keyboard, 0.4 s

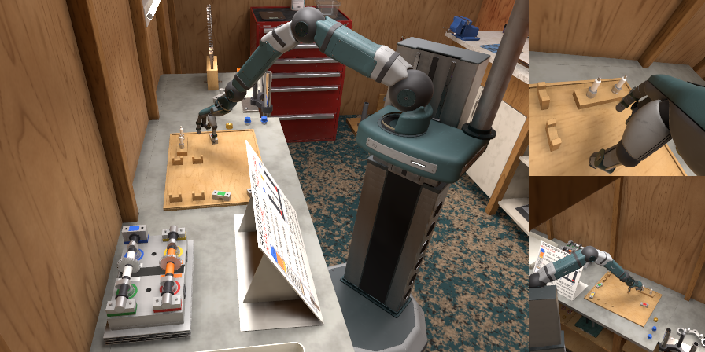R -209 750 1319, -14 98 -15, -72 0 69, 48, tips 15 4 125, 15 90 126, 6 44 74. Base. Camera 846, 1 58 81, 100 -2 0

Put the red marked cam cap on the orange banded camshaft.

> d18 f12 w92 k2 e9 j1 x1
